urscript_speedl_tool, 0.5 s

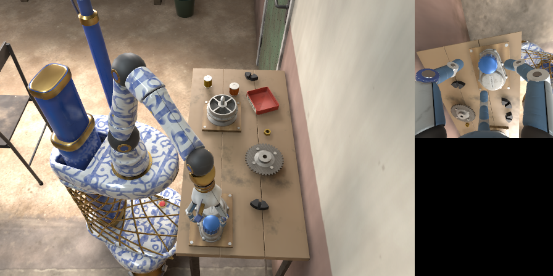R 10 1033 481, 12 98 -14, -72 18 67, 83, tips 0 -50 147, 43 25 147, -43 25 147. Base. Camera 1202, 0 80 60, 100 0 0

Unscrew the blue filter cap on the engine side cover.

speedl(in_tool([-0.012, 0.013, 0.009, -0.06, -0.03, 0.10]), a=5)
rq_move(105)
set_thumb([0.000, 0.000, 0.000])
set_index([0.000, 0.000, 0.000])
set_middle([0.000, 0.000, 0.000])
set_base([0.000, 0.000, 0.000])
